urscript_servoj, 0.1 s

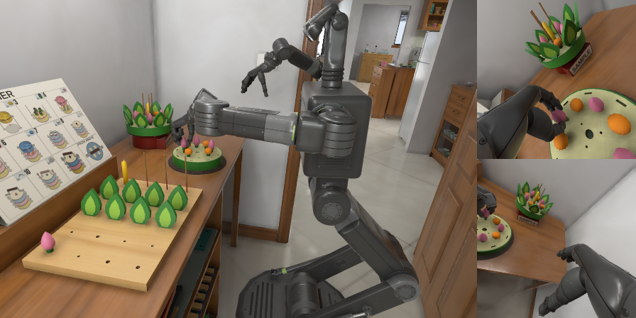R joints 78 109 -36 136 92 -89 52, 283 -413 273, 0 0 -100, 93 -37 0, 96, tips 15 -12 123, 21 106 124, 4 106 125, -13 107 122, -28 104 102. L joints 94 -7 -94 70 56 -70 70, 543 -169 91, 1 0 -100, -97 26 -1, 20, tips 16 -29 124, 24 -64 126, 6 -63 125, -10 -43 56, -22 -42 51. Torso joints 250. Base. Camera 186 954 536, 10 -91 -40, -99 -13 5
servoj([1.3675, 1.9031, -0.6325, 2.3803, 1.6134, -1.5564, 0.9075]) # right
rq_move(0) # right
set_thumb([0.015, -0.012, 0.123]) # right
set_index([0.021, 0.106, 0.124]) # right
set_middle([0.004, 0.106, 0.125]) # right
set_ring([-0.013, 0.107, 0.122]) # right
set_little([-0.028, 0.104, 0.102]) # right
servoj([1.6491, -0.1172, -1.6432, 1.2253, 0.9828, -1.2236, 1.2136]) # left
rq_move(203) # left
set_thumb([0.016, -0.029, 0.124]) # left
set_index([0.024, -0.064, 0.126]) # left
set_middle([0.006, -0.063, 0.125]) # left
set_ring([-0.010, -0.043, 0.056]) # left
set_little([-0.022, -0.042, 0.051]) # left
set_torso([0.250])
set_base([0.000, 0.000, 0.0000])

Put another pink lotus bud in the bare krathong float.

servoj([1.3679, 1.9025, -0.6300, 2.3795, 1.6147, -1.5585, 0.9072]) # right
servoj([1.6225, -0.1176, -1.6231, 1.2204, 0.9533, -1.2320, 1.2043]) # left
rq_move(242) # left
set_thumb([0.017, -0.043, 0.120]) # left
set_index([0.023, -0.056, 0.123]) # left
set_middle([0.006, -0.056, 0.123]) # left
set_ring([-0.010, -0.042, 0.056]) # left
set_little([-0.022, -0.041, 0.051]) # left
